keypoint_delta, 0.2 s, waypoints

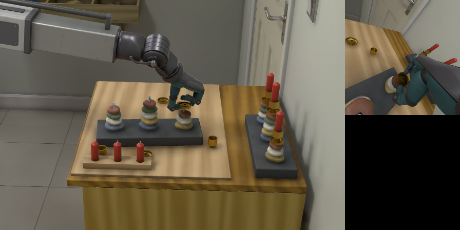R 55 765 1442, -2 100 -1, 85 2 53, 14, tips 17 24 104, 17 72 105, 7 33 73, -8 29 67, -17 31 59. Base. Camera 1667, 1 48 88, 100 -3 0

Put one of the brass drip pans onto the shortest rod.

R500502500510500508488500494t500504499i500496499m500500500r500500499l501500501 B500500500
